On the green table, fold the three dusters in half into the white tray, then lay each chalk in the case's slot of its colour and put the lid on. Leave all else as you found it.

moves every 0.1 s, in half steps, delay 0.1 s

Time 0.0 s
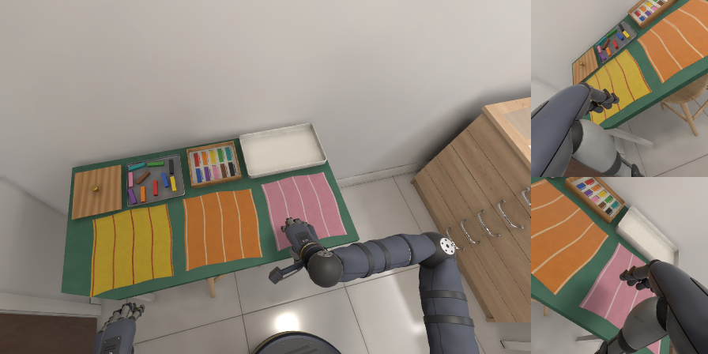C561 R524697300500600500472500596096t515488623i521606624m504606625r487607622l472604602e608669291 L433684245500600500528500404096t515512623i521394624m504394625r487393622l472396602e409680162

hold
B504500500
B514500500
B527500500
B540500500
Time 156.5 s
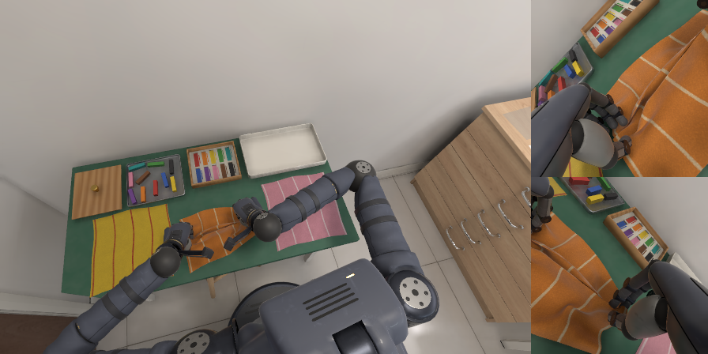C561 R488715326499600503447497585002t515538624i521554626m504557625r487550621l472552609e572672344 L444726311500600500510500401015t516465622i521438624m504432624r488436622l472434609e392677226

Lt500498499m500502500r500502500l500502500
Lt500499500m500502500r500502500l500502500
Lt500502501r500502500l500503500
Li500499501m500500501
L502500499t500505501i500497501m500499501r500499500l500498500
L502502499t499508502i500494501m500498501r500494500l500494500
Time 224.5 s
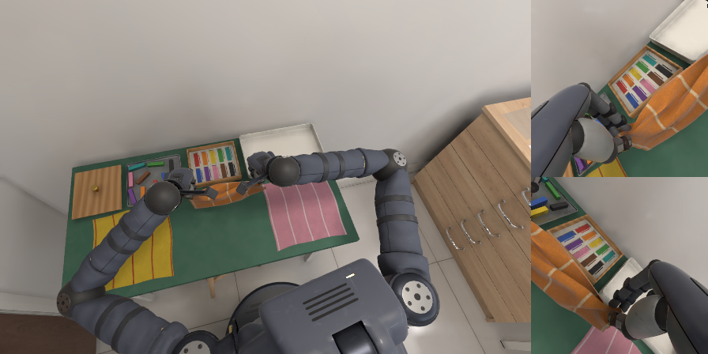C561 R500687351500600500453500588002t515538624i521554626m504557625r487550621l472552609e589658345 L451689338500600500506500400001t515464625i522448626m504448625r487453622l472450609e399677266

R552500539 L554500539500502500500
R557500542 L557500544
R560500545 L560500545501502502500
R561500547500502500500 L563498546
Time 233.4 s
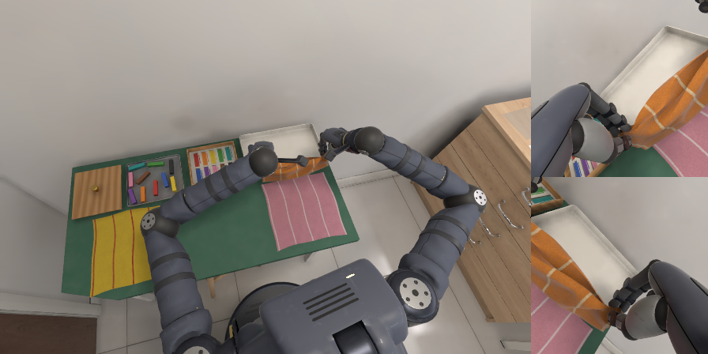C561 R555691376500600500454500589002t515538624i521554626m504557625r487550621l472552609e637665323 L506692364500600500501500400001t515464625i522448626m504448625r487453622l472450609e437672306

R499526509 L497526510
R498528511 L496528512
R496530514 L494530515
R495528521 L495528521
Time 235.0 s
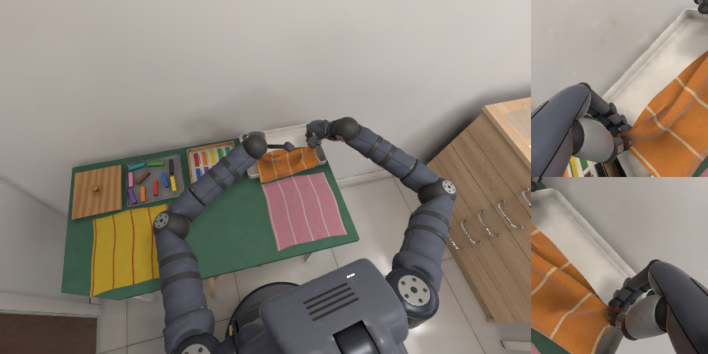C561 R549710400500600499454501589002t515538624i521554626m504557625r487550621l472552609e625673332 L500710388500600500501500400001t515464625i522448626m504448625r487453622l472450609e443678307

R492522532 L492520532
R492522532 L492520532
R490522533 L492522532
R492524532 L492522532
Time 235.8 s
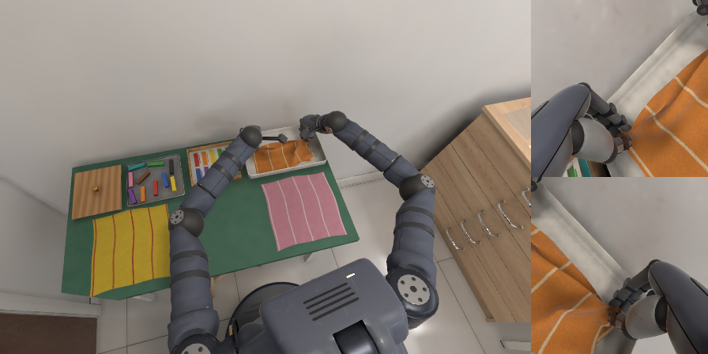C561 R545720414500600499454501589002t515538624i521554626m504557625r487550621l472552609e614677337 L496720402500600499501499400001t515464625i522448626m504448625r487453622l472450609e452680310

R498508513 L498508511
R498504507 L498502507
hold
hold
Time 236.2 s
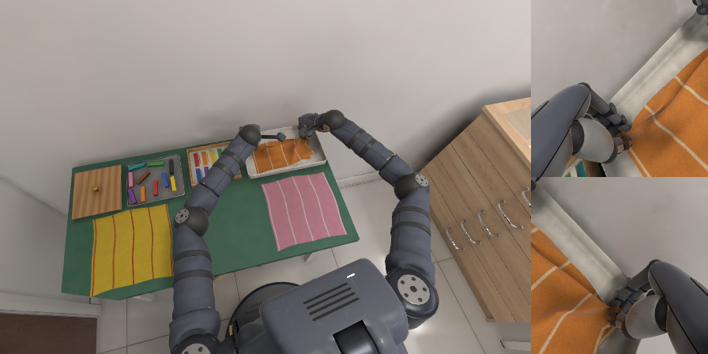C561 R544722417500600500454500589002t515538624i521554626m504557625r487550621l472552609e611677338 L496722405500600500501500400001t515464625i522448626m504448625r487453622l472450609e455680311

hold
R501500502t499500500l500501500 L498502501i499501500m500499501r500499500
R499500503t500498500i500502500m500501500r500505500l500505501 L499502503t500499500i500498500m500497500r500495500l500496500
R498500505t500495501i500506500m500504500r500507500l500508500 L499502504t500503500i500489501m500492500r500486501l499490500
R498500507m500503500r500508500 L498500507t500501500i500494500m500495500r500490500
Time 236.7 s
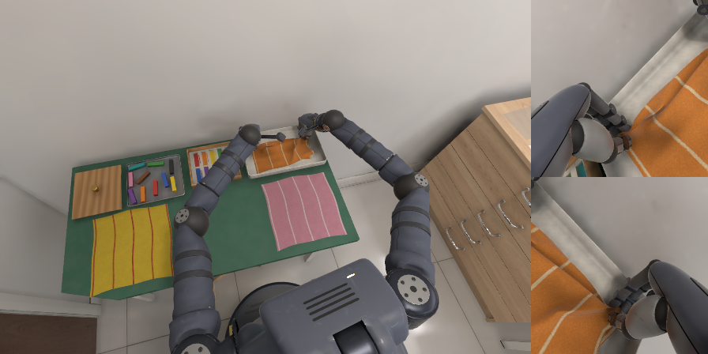C561 R544722418500600500454500589003t515538624i521554626m504557625r487551621l472553609e611677338 L495722405500600500501500400002t515464625i521448626m504447625r487451621l472450609e455680311

R498496507t500493500i500509500m500507500r500508500l500507500 L498496507t500507500i500488500m500490500r500488500l501491500
R498492505t500497500i500504500m500503500r500506500l500506500 L498492507t500502500i500498499m500497500r500497500l501494500
R498488505t500494500i500506500m500505500r500508500l500508500 L498488505t500506500i500494499m500493500r500493500l501492500
R499482503t500497500i500503500r500505500 L499482503t500502500i500499499m500498500r500498500l500495500
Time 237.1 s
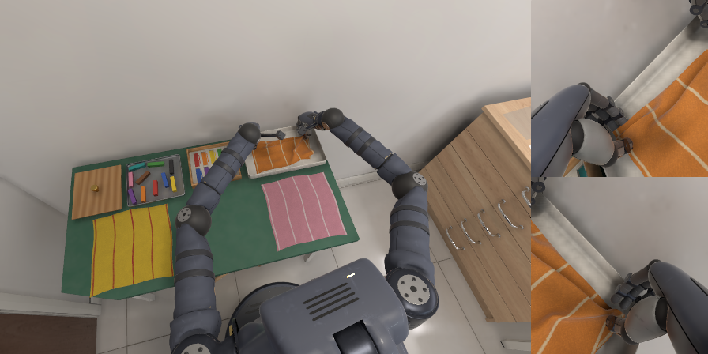C561 R544721419500600500454500589017t515531624i521563625m504563625r487561621l472563609e610677339 L495721406500600500501500400016t515469625i521437626m504438625r487437622l472438609e457679311

R500472500t500496500i500503500m500504500r500505500l500505500 L500472500t500505500i500496500m500495500r500495500l500494500
R501466496t500497500i500502500 L501466497
R502470493 L502470493i500497500
R503474490t500497500i500502500m500502500r500502500l500502500 L503474490t500503500i500497500m500498500r500497500l500497500
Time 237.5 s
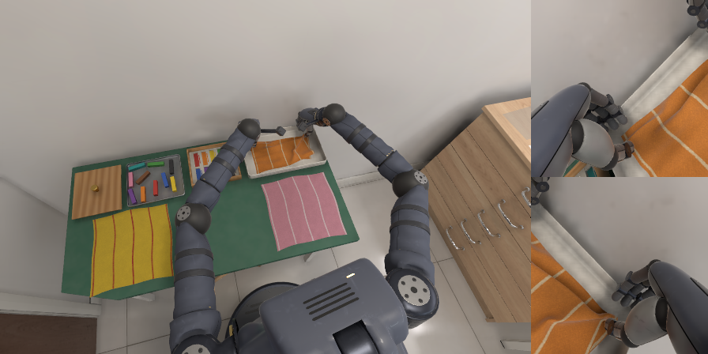C561 R544716419500600500454500589025t515527624i521567625m504567625r487568621l472569609e610675339 L495716407500600500501500400024t515473625i521434625m504433625r487433622l472431609e456676312

R504468486t500498500i500502500 L502468487m500498500r500498500
R505460477t500497500i500503500m500503500r500503500l500503500 L504460480t500503500i500497500m500497500r500497500l500497500e478478499
R507456466 L508458470e475484496
R510460456497500499500t500497500i500503500m500503500r500503500l501504500 L512458460498500501500t500503500i500497500m500497500r500497500l500497500e475488494
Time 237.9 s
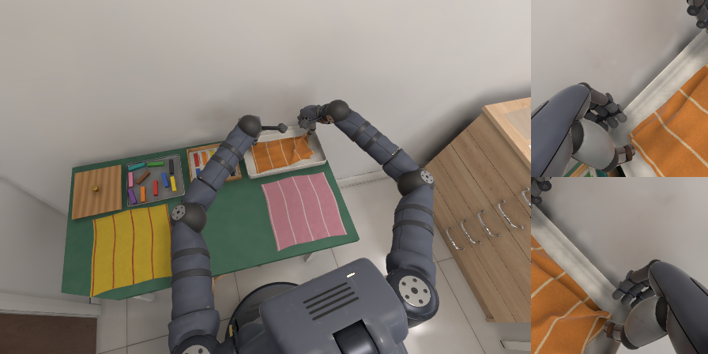C561 R545709416500600500454500589030t515524624i521569626m504569625r487570621l472572609e613672338 L496709404500600500501500400030t515476625i521430625m504430625r487430622l472428609e453673312

R514470449 L512470449496500499500
R514480444496500499500t500497500i500503500m500503500r500503500l500503500 L513480445496500499500t500503500i500497500m500497500r500497500l500497500
R513486447 L514486449496500499500
R511490454497500497500t500498500i500502500 L511490454t500502500
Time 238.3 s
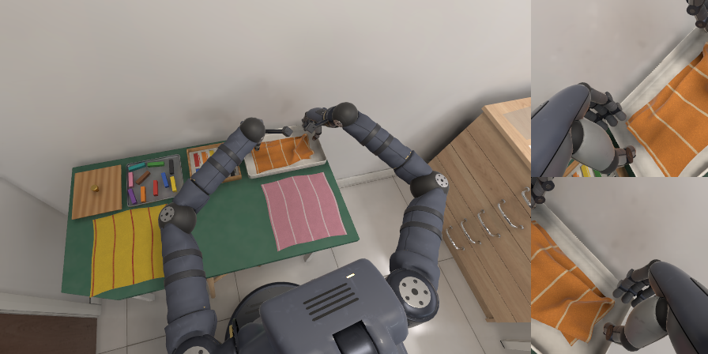C561 R547702405501600499455502589036t515521624i521573626m504573625r487573621l473576609e620670335 L498702393500600499501499400036t515479625i521427625m504427625r487427622l472425609e447672310

R507494466l500501500 L509494465
R505494479497500499500 L505496479
R503498490 L503498490498500501500
R501500497
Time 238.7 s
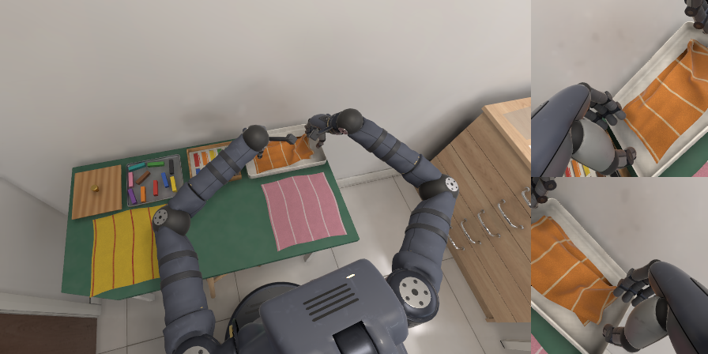C561 R549700397502600497455503589039t515520624i521574626m504574625r487575621l472577609e625669333 L501700385500600498501498400039t514480624i521426625m504426625r487425622l472424609e444673309

hold
hold
R501500491 L503500490
R506502481m500501500r500501500 L506502481497500499500m500499500r500499500l500499500
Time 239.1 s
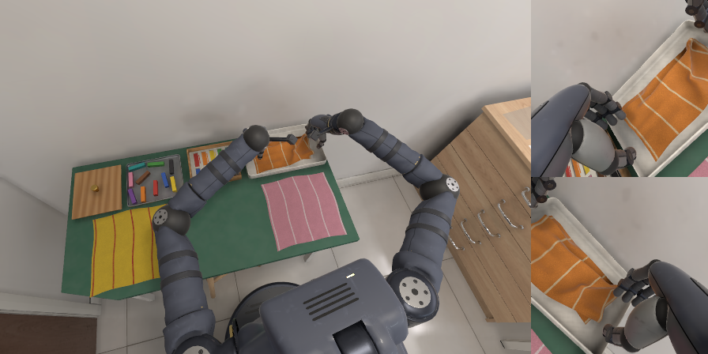C561 R549700397502600497455504589039t515520624i521574626m504574625r487575621l472577609e625669332 L501700385500600497502497400039t514480624i521426625m504426625r487425622l472424609e444673309

R510506469498500501500 L508506470
R513508459t500499500i500501500l500501500 L512508460t501501500i500499500
R516510450497500499500 L516510448498500501500
R519512438t500498500m500501500r500501500 L521512438496502501500t500502500i500499500m500499500r500499500l500499500e487512492
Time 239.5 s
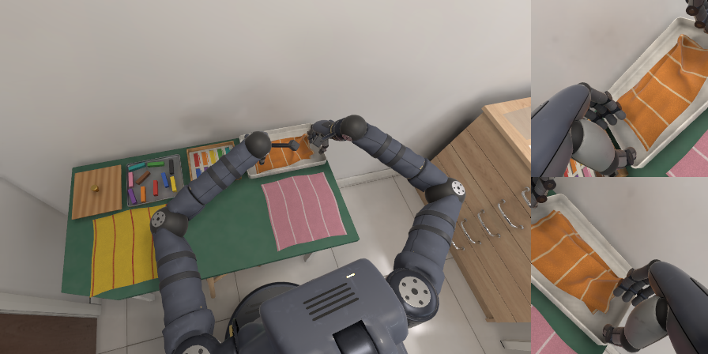C561 R551701390502600496455504589040t515519624i521575626m504575625r487575621l472577609e629669329 L503701379500600496502496400040t515480624i521426625m504425625r487425622l472423609e442675308

R523514426497500499500 L524516428496502499500t500501500e484510491
R527516419495502498500i500501500l500501500 L525516419496500499500t500501500i500499500
R527516419 L526516417496500499500
R526518421496500499500 L525518419496500499500
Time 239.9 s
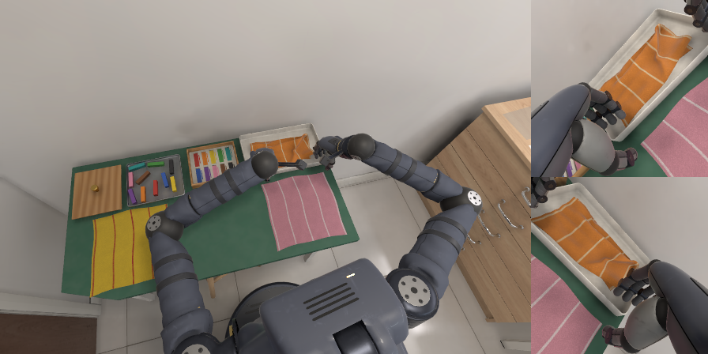C561 R557705375503600494455506589043t514518624i521576626m504576625r487576621l472578609e638669322 L508704363500600494501494400042t515482624i521425625m504424625r487424622l472422609e438678305

R524522428495500498500 L522524429494500500500
R520528436495500498500 L518530437
R520534447493500498500 L513534447494502500500
R518538454493500498500 L511536454492502501500
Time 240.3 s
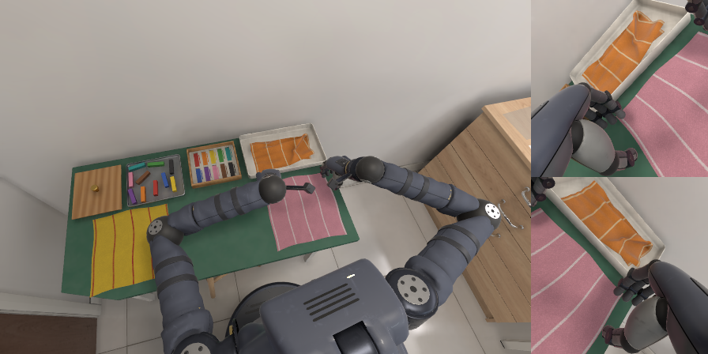C561 R562710358504600492456509589043t514518624i521576626m504576625r487576621l472578609e646669313 L512710347501600491501491400043t515482624i521424625m504424625r487424622l472422609e438683304

R515536463495500498500 L508534463494500500500
R512532473497500497500 L507532472496500499500
R507532483497500499500 L504532482e498512494
R503532490 L503532490
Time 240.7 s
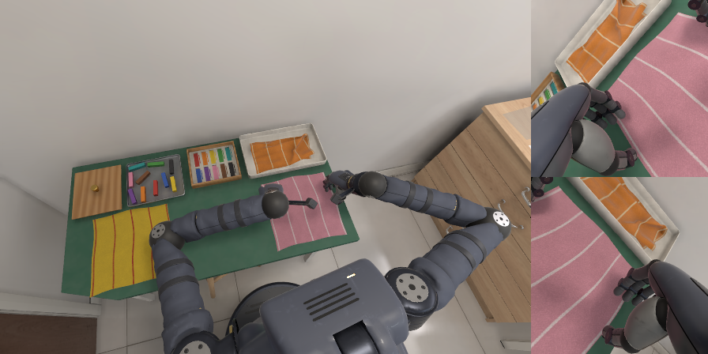C561 R565717350506599488456513589043t514518624i521576626m504576625r487576621l472578609e650669307 L514717338501599487500487401043t515482624i521424625m504424625r487424622l472422609e438688302

R501526496 L501526497
R499520498 L500520500
L500510500
R500502500
